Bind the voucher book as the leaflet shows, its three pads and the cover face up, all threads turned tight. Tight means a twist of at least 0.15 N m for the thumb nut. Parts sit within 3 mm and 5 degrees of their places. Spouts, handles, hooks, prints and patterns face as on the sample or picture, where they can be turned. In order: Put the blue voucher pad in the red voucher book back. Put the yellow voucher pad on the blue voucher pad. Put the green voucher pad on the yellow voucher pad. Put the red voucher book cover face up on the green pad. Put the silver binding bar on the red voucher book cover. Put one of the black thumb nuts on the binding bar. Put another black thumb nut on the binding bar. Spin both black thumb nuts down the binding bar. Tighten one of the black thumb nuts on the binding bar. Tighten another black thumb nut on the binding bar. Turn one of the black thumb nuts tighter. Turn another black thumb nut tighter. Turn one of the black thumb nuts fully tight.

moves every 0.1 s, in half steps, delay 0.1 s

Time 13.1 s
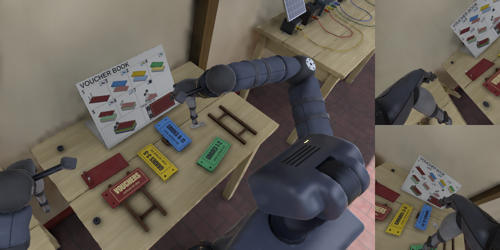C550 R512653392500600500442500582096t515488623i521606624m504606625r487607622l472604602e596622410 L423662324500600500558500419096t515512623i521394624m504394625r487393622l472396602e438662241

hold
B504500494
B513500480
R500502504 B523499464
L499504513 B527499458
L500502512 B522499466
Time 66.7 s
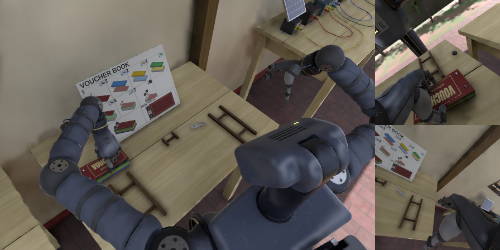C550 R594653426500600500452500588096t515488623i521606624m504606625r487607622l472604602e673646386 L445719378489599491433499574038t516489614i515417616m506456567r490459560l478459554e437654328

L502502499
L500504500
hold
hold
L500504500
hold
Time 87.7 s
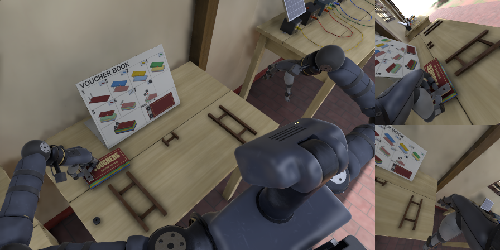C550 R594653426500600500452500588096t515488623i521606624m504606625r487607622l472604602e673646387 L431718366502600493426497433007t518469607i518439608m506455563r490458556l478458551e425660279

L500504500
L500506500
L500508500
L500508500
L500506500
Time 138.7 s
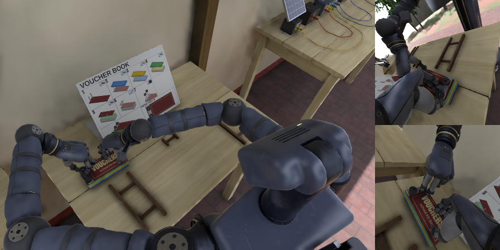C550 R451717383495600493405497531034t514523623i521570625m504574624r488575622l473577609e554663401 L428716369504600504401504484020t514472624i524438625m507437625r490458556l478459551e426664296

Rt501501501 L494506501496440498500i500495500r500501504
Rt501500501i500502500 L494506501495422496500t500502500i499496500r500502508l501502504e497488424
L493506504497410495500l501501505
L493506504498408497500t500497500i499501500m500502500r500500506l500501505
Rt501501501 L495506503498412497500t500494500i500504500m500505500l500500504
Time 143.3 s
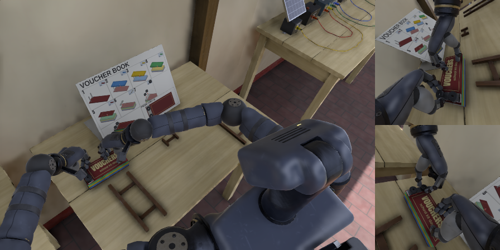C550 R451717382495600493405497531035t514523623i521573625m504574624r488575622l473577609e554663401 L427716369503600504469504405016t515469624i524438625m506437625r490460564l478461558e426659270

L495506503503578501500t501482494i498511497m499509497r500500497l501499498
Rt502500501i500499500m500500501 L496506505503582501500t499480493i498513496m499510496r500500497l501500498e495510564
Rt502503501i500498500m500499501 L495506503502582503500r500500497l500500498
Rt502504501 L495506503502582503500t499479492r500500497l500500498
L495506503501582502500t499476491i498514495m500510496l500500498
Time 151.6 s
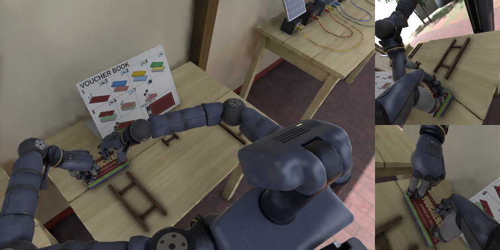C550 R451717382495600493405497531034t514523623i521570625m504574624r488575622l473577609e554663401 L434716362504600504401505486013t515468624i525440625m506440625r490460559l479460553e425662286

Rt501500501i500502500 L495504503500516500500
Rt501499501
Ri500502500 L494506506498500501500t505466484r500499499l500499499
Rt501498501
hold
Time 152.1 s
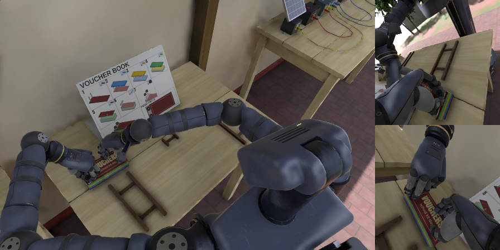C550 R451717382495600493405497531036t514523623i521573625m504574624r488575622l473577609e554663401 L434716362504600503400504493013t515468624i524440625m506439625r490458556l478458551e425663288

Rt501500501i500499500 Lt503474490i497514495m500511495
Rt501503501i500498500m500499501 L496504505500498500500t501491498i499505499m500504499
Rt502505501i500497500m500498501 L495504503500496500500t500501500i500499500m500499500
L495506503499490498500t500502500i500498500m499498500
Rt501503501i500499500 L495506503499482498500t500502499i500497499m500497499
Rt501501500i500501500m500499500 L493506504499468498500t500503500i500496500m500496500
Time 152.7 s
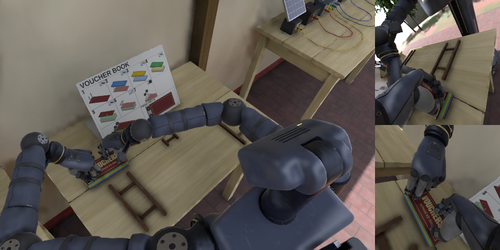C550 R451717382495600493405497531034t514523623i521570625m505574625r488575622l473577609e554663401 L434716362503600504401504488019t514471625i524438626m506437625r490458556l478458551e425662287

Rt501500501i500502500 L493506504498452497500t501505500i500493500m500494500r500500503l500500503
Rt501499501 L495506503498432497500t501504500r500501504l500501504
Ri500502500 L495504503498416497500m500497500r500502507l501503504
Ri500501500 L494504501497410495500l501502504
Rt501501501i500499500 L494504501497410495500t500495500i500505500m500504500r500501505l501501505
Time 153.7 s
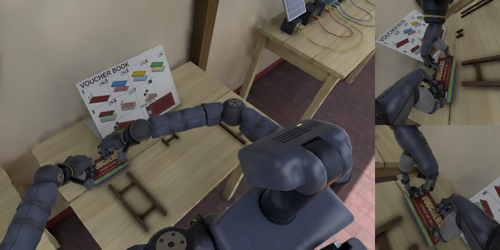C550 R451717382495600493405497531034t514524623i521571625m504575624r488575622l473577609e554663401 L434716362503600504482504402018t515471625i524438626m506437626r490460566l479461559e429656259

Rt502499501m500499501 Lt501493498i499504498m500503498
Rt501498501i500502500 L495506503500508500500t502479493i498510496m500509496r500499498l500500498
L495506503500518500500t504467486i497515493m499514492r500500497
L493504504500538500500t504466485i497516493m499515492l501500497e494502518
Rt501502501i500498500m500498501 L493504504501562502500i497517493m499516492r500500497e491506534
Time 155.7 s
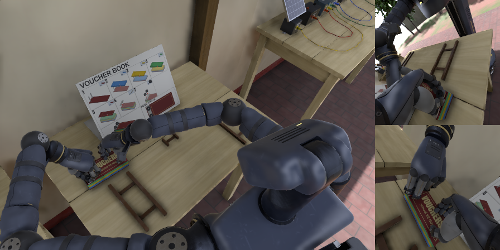C550 R451717382495600493405497531034t514523623i521570625m505574624r488575622l473577609e554663401 L434716362503600504400504493014t515469624i524440625m506439625r490457556l478458551e425663288

Rt501502501i500501500m499498501 Lt502476491i498512495m499510495
Rt501500501m499499501 Lt502473490i497514495m499512495
Rt501499501i500502500 L496504505t502473489
Rt501498501i500502500 Lt502479493i498510496m500509496
L496504505500498500500t500494499i500503499m500502499
Rm500500501 L496504505500494500500t500501500i501499500m500499500
L494504506499488498500t500502500i500498500m500497500
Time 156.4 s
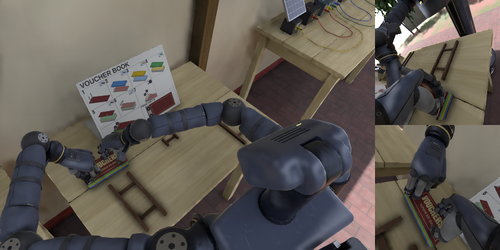C550 R451717382495600493405497531035t514523623i521573625m504574624r488575622l473577609e554663401 L434716362503600504400504493015t516470624i524440625m506439625r490457556l478458551e425663287

Rt502500501i500499500 L494504506499482498500t500503500i500497500m500496500e499492487
Rt502501501m500499501 L495504503499468498500t500503500i500495500m500495500e498488471
Rt502502501i500498500 L495504503498450497500t499505500i499492500m500495500r500501502l501502503
L494506501495430496500t500503500i499494500m500496500r500502506l501502506
Rt501501501 L492506503495416496500t500501500i499497500r500502505l500501504
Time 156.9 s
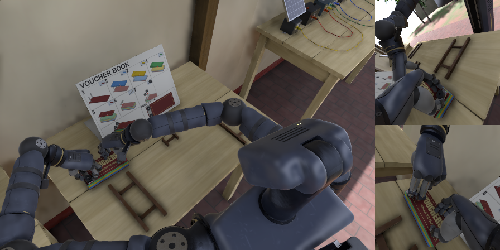C550 R451717382494600493405497531035t514523623i521572625m504574624r488575622l473577609e554663401 L434715362503600504408504461028t515475624i524432625m506433625r490458557l479460553e425661277

Rt501500501i500501500 L493506504498410497500r500503504l500501502
Rt501499501 L495506503498408497500t500494500i500505500m501505500r500501505l500500504
Ri500502500m500499501 L495506503498414497500r500500505
Rt501498501 L495506503498422497500t500495500i500505500m500505500
Rt501499501 L496504505498446497500t500495500i500506500m500505500
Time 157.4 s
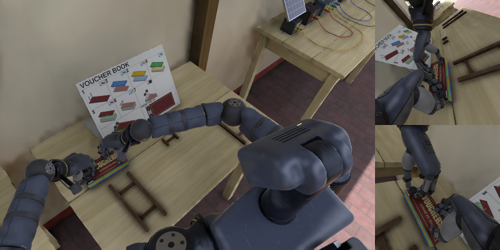C550 R451717382494600493405497531035t514523623i521572625m504574624r488575622l473577609e554663401 L434716362503600503459504409023t515472624i524434626m507435625r490460565l478461559e428657262

Rt501501501i500499500 Lt500501500i500505500m500505500
Rt501504501i500497500m500498501 L496506505499494498500i500506500m500505500
Rt502506500i500496499 Lt501494499i500502499m500502499
Rt502505501 L495506503500508500500t503479494i499507497m499506496r500500498l501500498
Rt501503501i500501500 L494506501500522500500t505467488i498512495m499512494r500500497
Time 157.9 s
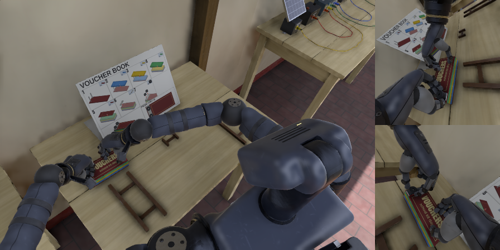C550 R451717382494600493405497531034t514523623i521571625m505574624r488575622l473577609e554663401 L434715362503600504483504402018t514473625i524440626m507440626r490460566l478460560e429656259

Rt501501501m499499501 L495506503500542500500t505463484i497516494m499516492l501500497
Rt501500501i500503501 L494504506501564502500t504466485r500500497
Rt501499501 L494504506503578501500t503474490i497513495m500513494r500500497l500500498e487508548
Rt501498501 L494504506503582501500t504471488i497514494m499514493r500500497l500500498e488510560
Ri500501500 L494504506502582503500t505468486i497516494m499516492r500500497l500500498
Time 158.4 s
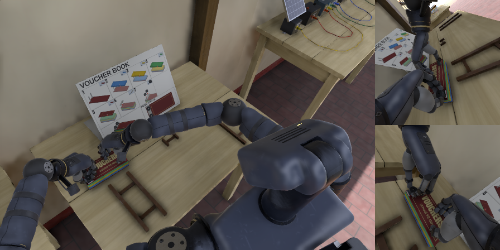C550 R451717382494600493405497531035t514523623i521572625m504574624r488575622l473577609e554663401 L434716361503600504441505419014t514468624i524440625m506439625r490460562l479460556e427658266

L496506505502582503500t505466484i496517493m499517492r500500497l500499498
L496504505501582502500l500499498
Rt502502501i500499500m500499501 L497504507501580502500r500499497l500499498
Rt502504501i500498500 L494504506501556502500l500499498
Rt502505501i500497500m500498501 L496504505500524500500
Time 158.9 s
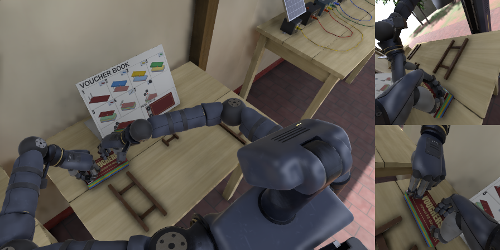C550 R451717382495600493405497531036t514522623i521573625m504574624r488575622l473577609e554663401 L434716362504600504402504483014t514469624i523440625m507439625r490460558l479459553e425662285

Rt502504501 L496504505i498517493r499499499l500499499
Rt501502501i500500499m500499501
Rt501500501i500502500 Lt504468486i498515494m498515492
Rt501499501 Lt501485496i498507498m499507497
Ri500502500 L496504505498496501500t500501500i499499500m500499500r501501500
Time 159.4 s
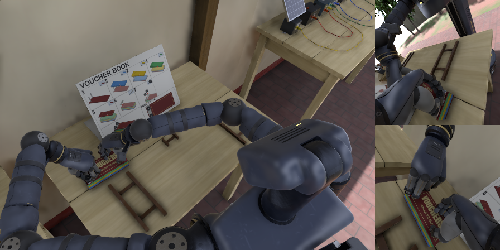C550 R451717382495600493405497531034t514523623i521571625m504574624r488575622l473577609e554663401 L434716362504600504400504494014t515469624i524440625m507440625r490458556l478458551e425663288

Rt501498501m500500501 L496504505498490501500t500502500i499498500m501498500
Ri500501500 L494506506500484500500t500502500i499497500m501497500
Rt501501501i500499500m500499501 L494506506499472498500t500503500i499496500m500496500
Rt502505501i500497500m500498501 L493506504498458497500t500505500i500492500m500493500r500500503l501502502e499486461
Rt502507500i500496499m500497500 L495506503496438498500i501494500m499495500r500501504l500501503e500482443
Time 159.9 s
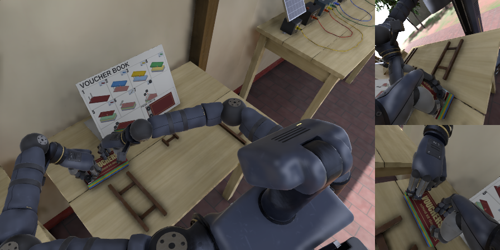C550 R451717383494600493405497531035t514523623i521573625m505574624r488575622l473577609e554663401 L434716362503600504402504481022t514473625i523437625m508436625r491459556l478458551e425663285

L494506501496420498500t501502500i501497500r499501507l500502505
Rt501504500i499500500m499498500 L494506501498410497500t501499500m499499500l500501503
Rt501501501i500502501m499499501 L493504504498408497500t501496500i500501500m499502500r499500505l501501505
Rt501499501i500503501 L493504504498412497500t500493500i500505500m499505500r500499503
L493506504498418497500m500505500
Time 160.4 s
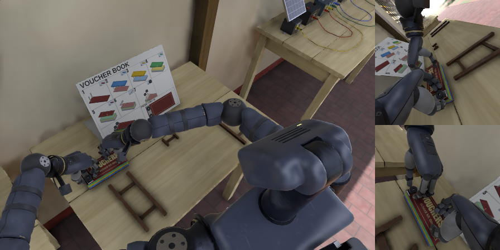C550 R451717382495600493405497531033t514524622i520570625m504574624r488575622l473577609e554663401 L434716362503600503440504420029t515475625i524431625m507431625r490460564l478461557e427658267

Rt501498502i500502500m500500501 L495506503498434497500t500494500i500505500m500505500
Rt501498502 L496504505500464496500t500500499i500505500m500505500
Li500505500m500505500
Rt501499501m500500501 Li500505500m500506500
Rt501501501i500499500m500499501 L495506503499504498500t501496499i500501499m500502499
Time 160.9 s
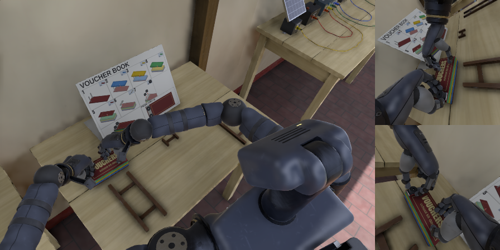C550 R451717382495600492405497531034t514524623i521573625m504574624r488575622l473577609e554663401 L434715362503600504483505402018t514473624i524439626m506439626r490460566l479461559e429656259

Ri500498500 L495506503500516500500t503482495i499506497m500507496r500500498l500500499
Rt501502501 L495506503498532501500t504469489i498512495m499512493r500500497l500500497
L495506503501556502500m499513493
Rt501501501 L496506505501574502500t503476492i498511497m499511495r500500497
Rt501499501i500501500m500500501 L496504505501580502500t503475491i497512496m500512494r500500497l501499498e488514557
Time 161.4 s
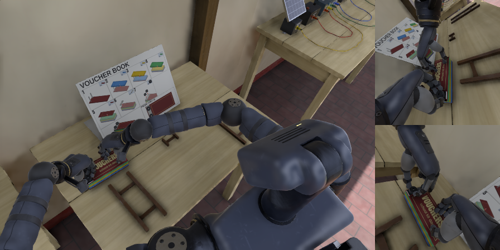C550 R451717382495600493405497531033t514524623i521571625m504574624r488575622l473577609e554663401 L434716362503600503459504409014t515469624i524440625m506440625r490460563l479461557e428657262

L496504505503582501500t503473489i497513495m500513493l501499498
Rt501498501i500502500 L496506505504582502500t503471488i497514494m499514493r500500497l501499498
Rt501499501i500501500 L496506505502582503500t503469487i498515494m499515493l500500498e493510572
Rt501502501i500499500m500500501 L494504506502582503500t504467485m499515492r500499497l500500498
Rt502505501i500498500m500499501 L494504506501568502500i497515494l500500498
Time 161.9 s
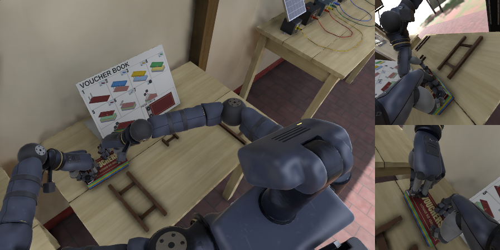C550 R451718382495600493405497531034t514523622i521572625m504573624r488575622l473577609e554663401 L434716362503600504407504462014t515470624i524441625m506441625r490460560l479460554e425661279

Rt502507501i500496500m500498501 L494504506500536500500r500499498
L496504505500512500500l500499499
Rt501504501i500499500m500499501
Rt501502501i500502500 Lr499499499l500499499
Rt501500501i500503500m500499501 L494504506498498501500t502479493i498510497m499509496r500499499
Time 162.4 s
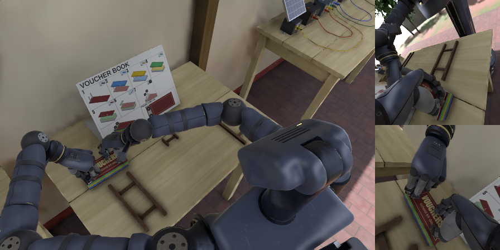C550 R451717382495600493405497531032t514524623i521569625m504574624r488575622l473577609e554663401 L434716362504600504400504494014t515470624i523441625m507441625r490459557l479459552e425662288

Rt501499501i500503500m500500501 L493504504498496501500t500496499i500502499m500502499r500500501l500501500
Rt501498501 L493506504500492500500t500501500i500499500m500499500r500501501
Ri500502500 L493506504500486500500t500502500i500498500m500498500
Rt501497501 L493506504499478498500t500503500i500497500m500497500
L493506504499464498500t500505500i500494500m500493500r500500501l501500501
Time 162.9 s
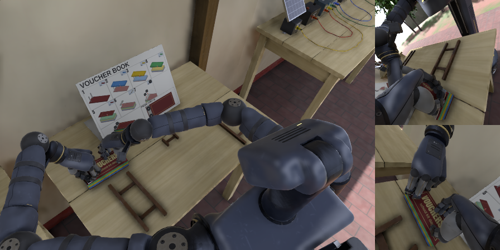C550 R451717382495600493405497531034t514523623i521573625m505573624r488575622l473577609e554663401 L434715362503600504401504486019t515472624i524438625m507438625r490459557l478460552e425662285

Rt501500501i500499500 L495506503496446498500t500505500i500492500m500493500r500502503
Rt501504501i500497500m499499501 L494504501496426498500t500502500i500494500r500501506l501501505
Rt502509500i500495499m499498501 L494504501498414497500i500498500l500501504
Rt502508500 L495504503498408497500m499500500
Rt502505501i500499500m500498501 L493506504497410495500t500494500i500505500m499506500r500499503l500500504
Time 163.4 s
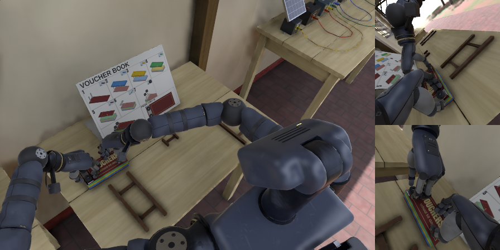C550 R451717382495600493405497531032t514524622i521570625m504574624r488575622l473577609e554663401 L434715362503600503428504431030t515476624i524431625m507431625r490460563l479461556e427659268

Rt502502501i500502501m500499501 L493506504497416495500t500495500
Rt501500501i500503501 L495508503498424497500i500505500m500506500r500500502
Rt501499501 L496506505499452498500t500496500i500505500m500506500
Rt501498501i500502500m500500501 L496504505499482498500i500505500m500505500
Lt501501500i500505500m500500499
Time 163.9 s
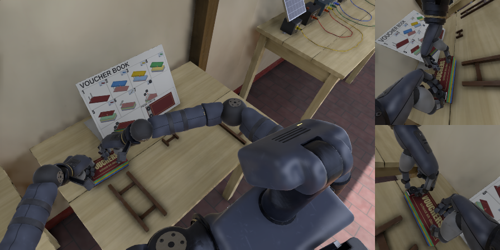C550 R451717382495600493405497531033t514524623i521571625m504574624r488575622l473577609e554663401 L434716362503600504481504402020t514472624i524437625m506437626r490460566l479461559e429656259

Rt501498502 Lt501499500i500501500m500502499
Ri500501500 L495506503502510499500t502486496i499505498m500508496r500500499l500500499
Rt501499502 L495506503502524499500t503475492i498510496m499513495r500500497l500500497
L493506504500548500500t503474491i498511496m499514494l501500497e492500521
L493506504501570502500r500500497
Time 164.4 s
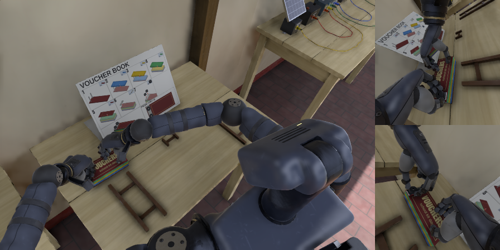C550 R451717382495600493405497531034t514524623i521573625m504573624r488575622l473577609e554663401 L434716361503600504470505405015t515469624i524440625m506439625r490460564l478461558e428656261

L494504506501580502500t502475491i498512496m500514494r500500497l501499498
L496506505501580502500t502471488i497514494m500515493l500500498
Rt501498501 L496506505504580502500t502469487r500500497l500500498
L495504503504582502500t502466485i497515494m499516492r500500497l500500498
L496504505502582503500l500499498
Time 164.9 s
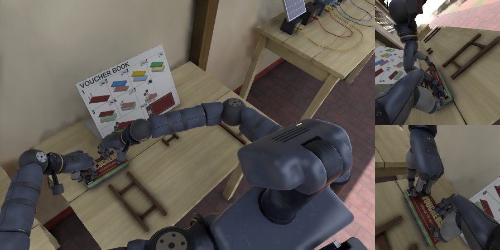C550 R451717382495600493405497531034t514524623i521573625m504573624r488575622l473577609e554663401 L434716362503600504418505443014t516469624i523440625m506440625r490460561l479460555e426660274

L494504506501578502500t502467485r500499498l500499498e499504574
Rt501501501i500498500m500500501 L494504506501550502500r500499498l500499498
Rt501503501 L496504505500520500500
hold
Rt501502501 Lt501467485i497516493r499499499l500499499
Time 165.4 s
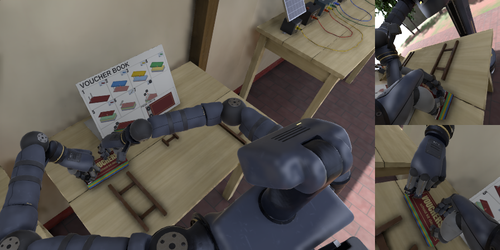C550 R451717382495600493405497531034t514523622i521572625m504573624r488575622l473577609e554662401 L434716362504600504400504494013t516469624i524440625m504441625r490459557l478459552e425662288

Rt501500501i500501500 L496504505498498501500t500473489i498513495m501513494
Rt501499501 L496504505498496501500t500489497i499505498m501505498r500499500
L496504505500494500500t501501500i500499500m500499500r501501501l500501501
Rt501498502m500501501 L495504503500490500500t501502500i500498500m499498500
Rt501500502m500500501 L495506503500482500500t500502499i500497500m499497499
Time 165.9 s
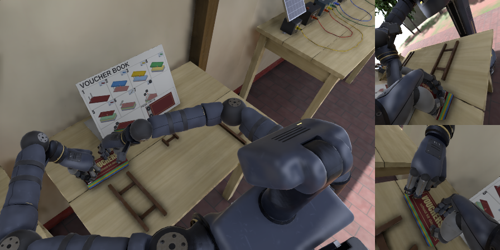C550 R451718382495600493405497531034t514523622i521572625m504573624r488575622l473577609e554663401 L434715362504600504400504491017t516471624i524439625m504439626r491459557l478459551e425662287

L493506504499468498500t500503499i500496500m499497499
Rt501500501i500499500 L493506504496454498500t500505500i499493500m501493500r499500503l500500502
L493506504496436498500m502494500r499501504l501502503
Rt501498501i500501500 L495506503498418497500t500502500l501502505
Ri500501500 L494504501498408497500r500500505l500500503
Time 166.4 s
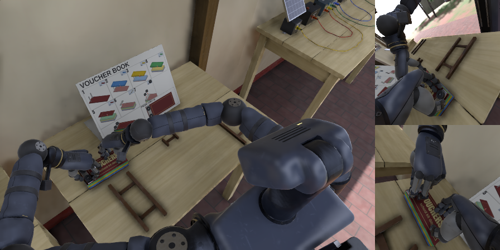C550 R451717382495600493405497531034t514524622i521572625m505573624r488575622l473577609e554662401 L434716362503600503414504450030t515477624i523431625m505432625r490460560l478460554e426660274

L494504501497408495500t500496500i500502500m501503500r500499505l500500505
Rt501500501 L495506503497414495500t500495500i500504500m501504500
Rt501501501i500499500 L495506503496420498500m501504500
Rt501502501 L493504504498440497500t499497500i500504500m500504500r500500501
L494504506501470497500t499497500i500504500m500504500
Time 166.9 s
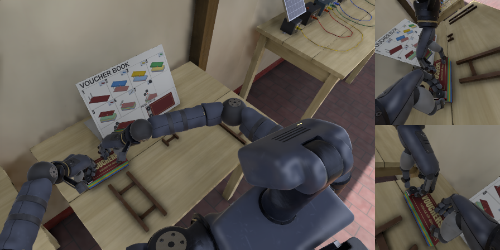C550 R451718382495600493405497531034t514524622i521572625m505573624r488575622l473577609e554663401 L434716361503600503470503405022t516472624i523434625m506435625r490459566l478461560e428656261

Lm500505500
Rt501501501 Lt500502500i500504500m500505500
Rt501500501 L495506503499506498500i500504500m500499500
L495506503500518500500i500502500
L494508501500538500500t501486497i499505498m499507497r500500499l501500499
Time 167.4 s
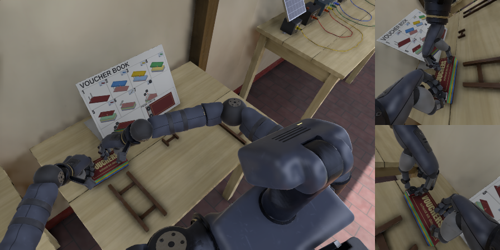C550 R451718382495600493405497531034t514524622i521572625m505574624r488575622l473577609e554663401 L434715362503600504481504402019t515473624i524439625m507439626r490460566l478461560e429656259

L494508501501562502500t503474492i498511496m499514495r500500497l501500497e490504530
Rt501500502 L493506504501576502500t504466486i497516494m499518492
L493504504501580502500i498516493r500500497l501500497
L494506506503582501500t503471488i498515494r500500497l501500497
L494506506504582502500t503470487i498516494m499517492
